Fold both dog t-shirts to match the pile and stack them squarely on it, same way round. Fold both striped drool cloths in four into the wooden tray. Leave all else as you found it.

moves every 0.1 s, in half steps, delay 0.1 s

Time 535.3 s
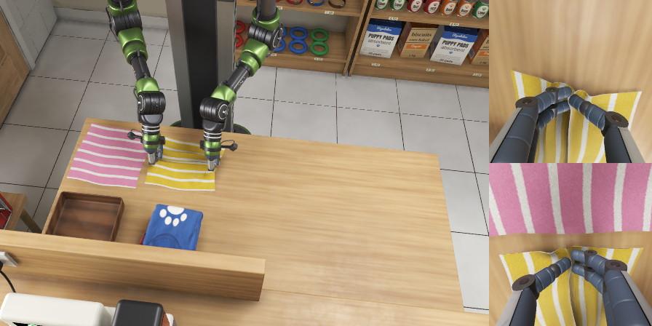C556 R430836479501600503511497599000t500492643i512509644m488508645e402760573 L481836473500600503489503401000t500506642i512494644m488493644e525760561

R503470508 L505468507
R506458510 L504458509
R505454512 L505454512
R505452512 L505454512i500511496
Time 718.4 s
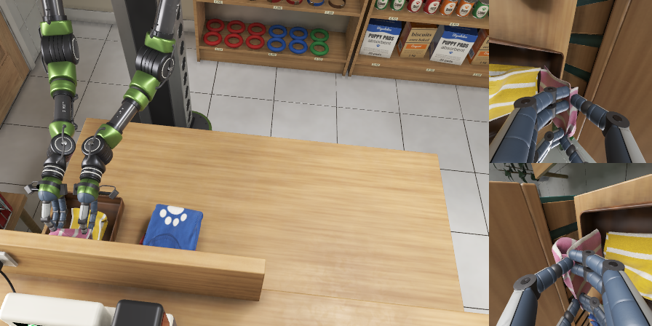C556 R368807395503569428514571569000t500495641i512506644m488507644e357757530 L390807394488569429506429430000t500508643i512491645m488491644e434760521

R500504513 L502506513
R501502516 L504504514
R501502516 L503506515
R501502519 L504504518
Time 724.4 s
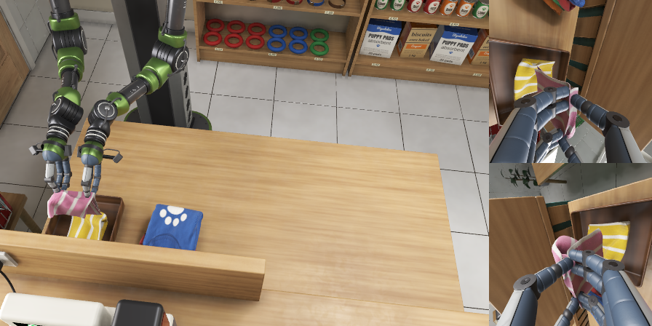C556 R370791419501569427516571568000t500495641i512506644m488507644e355770556 L393790417486569429503429430000t500508643i512491645m488491644e443771543

R508500563502500501500 L509498561
R507500565 L509500564
R508498565504502500500 L509500564
R508500565 L510500566500502500500
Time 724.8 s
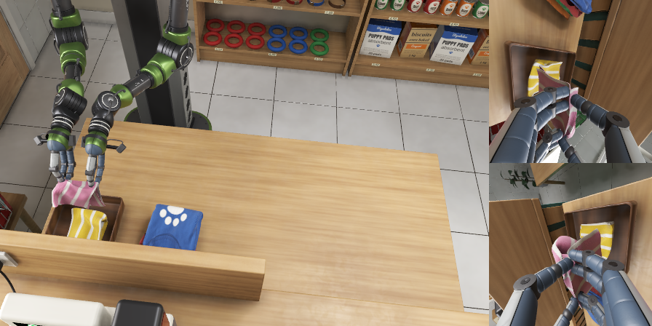C556 R371791428501569428516571568000t500495641i512506644m488507644e354773564 L394790425486569429503429430000t500508643i512491645m488491644e447773550

R508500565504502500500 L511500565
R508502567504502500500 L511500565
R508500565505502498500 L511502565500502500500
R509502564 L510502562
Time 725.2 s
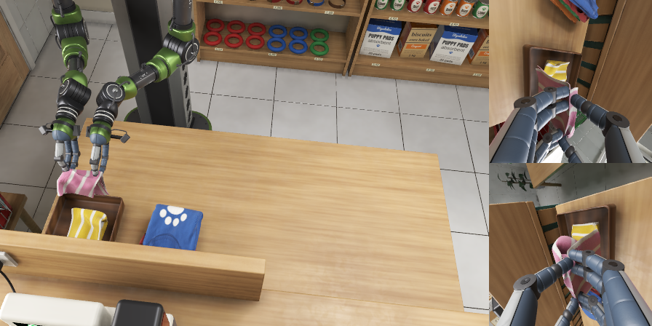C556 R373791438501571429516570570000t500495641i512506644m488507644e352774572 L395790435485569429503429430000t500508643i512491645m488491644e451775558

R509502561505500498500 L511502560500502500500
R508502558505500498500 L510502557
R507500556507500499500 L510502555500502500500
R507502551 L510502550
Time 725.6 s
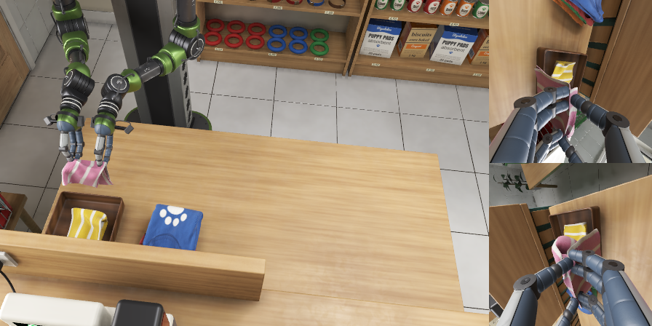C556 R374791447501573431517568572000t500495641i512506644m488507644e351775580 L396791444485569429502429430000t500508643i512491645m488491644e456775565

R507502547506502501500 L508502545
R505504541 L506502539
R505502534504500500500 L506504535
R503506529505500498500 L505506530
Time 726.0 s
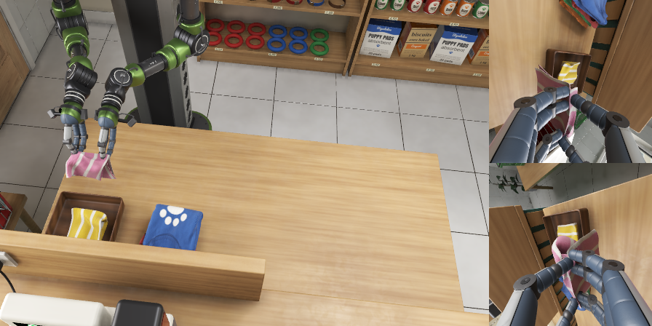C556 R375792454501575433517565574000t500495641i512506644m488507644e349775585 L398791451484569430501429430000t500508643i512491645m488491644e460775570

R503508524505500498500 L505510525
R502514522507500499500 L504516522
R500520521507500499500 L503520520
R501526519507500499500 L503526520
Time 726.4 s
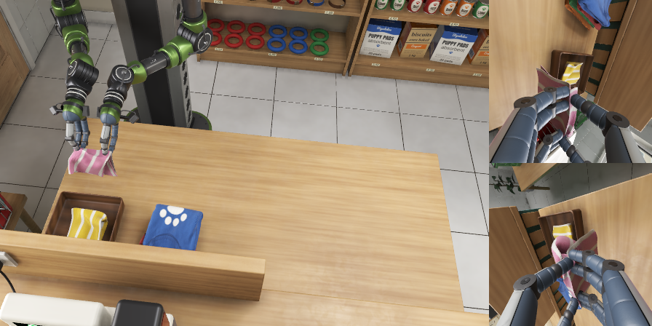C556 R376793458501576436518563575000t500495641i512506644m488507644e348775587 L398793455484569430501429430000t500508643i512491645m488491644e462775573

R501532519507500499500 L503530520
R501534519507500499500 L504536518
R502536517507498499500 L502536517
R501536514507498499500 L503536515
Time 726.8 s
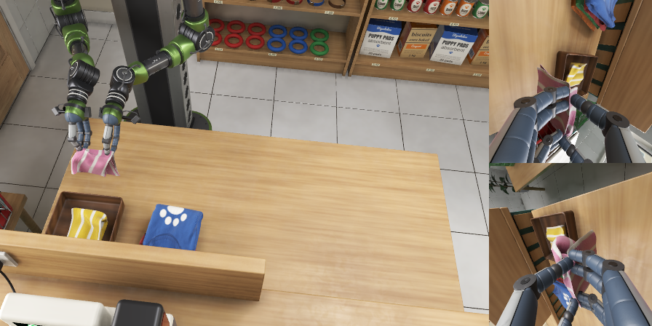C556 R376797461502579439518560578000t500495641i512506644m488507644e348775589 L398797458484569430502429430000t500508643i512491645m488491644e464775574

R501534512 L501534514
R499532511505500498500 L502534513
R500528509 L502530510
R500522509504500500500 L503524508
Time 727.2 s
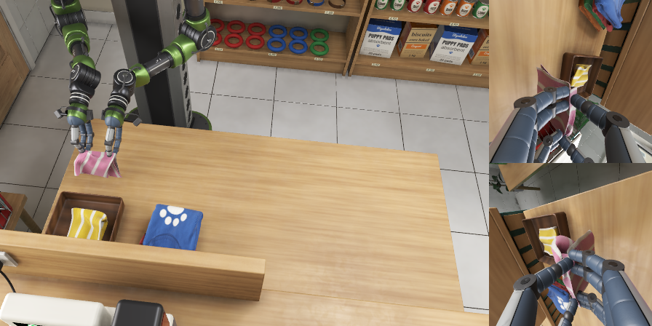C556 R376803462502581441517557580000t500495641i512506644m488507644e347775590 L399802460484569429501429430000t500508643i512491645m488491644e465775575

R501516507 L502516505
hold
L501504503
hold
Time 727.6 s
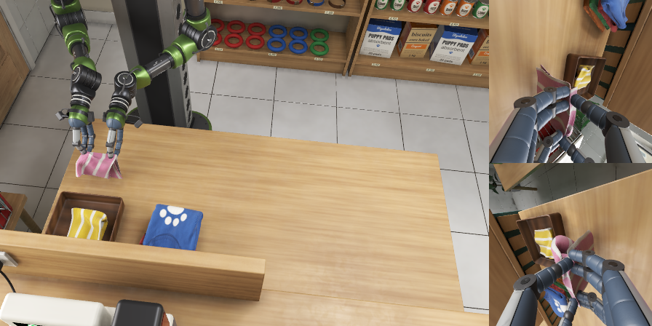C556 R376806463503582443517556581000t500495641i512506644m488507644e347775590 L399805461484569429501429430000t500508643i512491645m488491644e466775576

hold
hold
hold
hold
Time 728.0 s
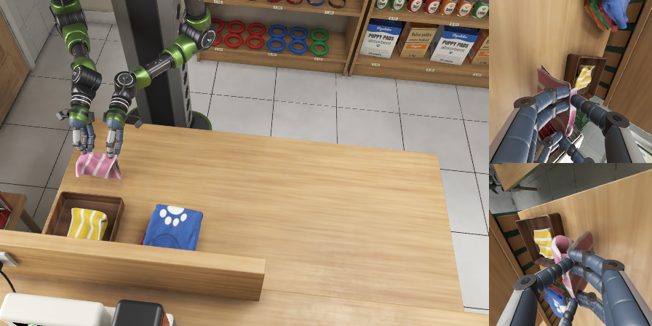C556 R376806463502582443517556581000t500495641i512506644m488507644e347775590 L399806461484569430501429430000t500508643i512491645m488491644e466775576

R499500502 L501500503
R500502504501500498500 L502502505
R499506506 L503506508
R499508511503500499500 L502510510
R500510513 L502512513
R501512516504500500500 L501512514
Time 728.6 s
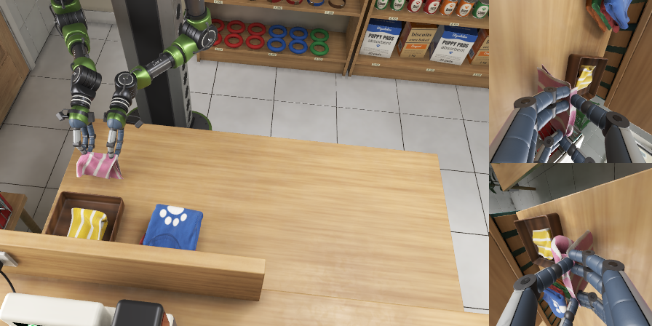C556 R376807464503583444517555582000t500495641i512506644m488507644e347775591 L399807462484569430501429430000t500508643i512491645m488491644e466774576

R501512516 L502512517
R501512516504500500500 L502510517
R501508516504500500500 L502508517
R502506517505500498500 L505506516
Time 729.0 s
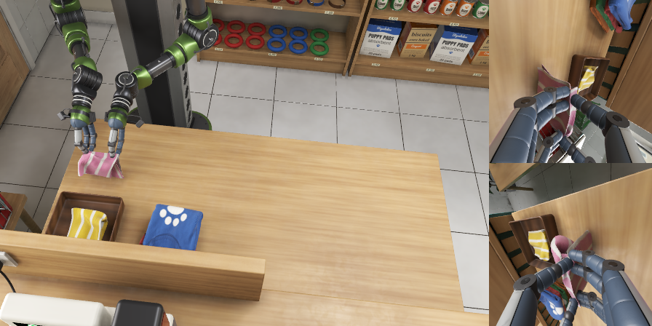C556 R377809466503584445517553583000t500495641i512506644m488507644e346775592 L399809464484569430502429430000t500508643i512491645m488491644e467774577

R502504517505500498500 L504506518
R502504517505500498500 L504504518
R501502519507498499500 L503504520
R501502519507498499500 L503502520
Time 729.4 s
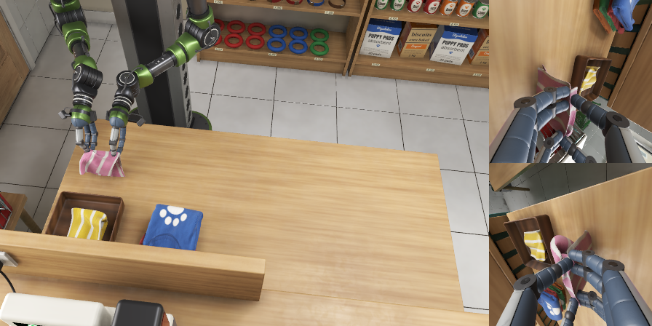C556 R377810469504585448518551584000t500495641i512506644m488507644e346775593 L400810466484569430502429430000t500508643i512491645m488491644e469774578

R501502519510498498500 L503502520
R501502519510500498500 L503502520
R503502520510500498500 L503504520
R502502522510500498500 L503504520
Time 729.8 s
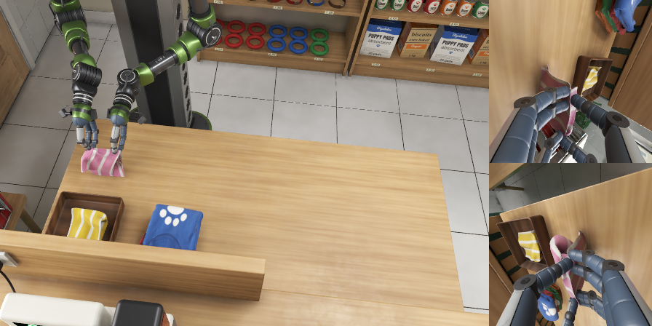C556 R377810471505588452517547587000t500495641i512506644m488507644e346775593 L400810469484569430501429430000t500508643i512491645m488491644e470774579

R501502519510498498500 L503502520
R501504519510498498500 L503502520
R501504519512498499500 L503502520
R501504519513498498500 L503502520
